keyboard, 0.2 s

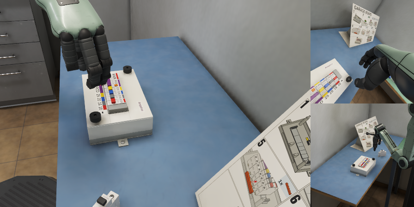R -121 259 436, 0 100 0, 55 0 -83, 48, tips 19 22 148, 31 90 150, 8 90 150, -14 48 79. Base. Camera 451, 2 61 79, 100 -3 0

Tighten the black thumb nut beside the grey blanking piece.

esc
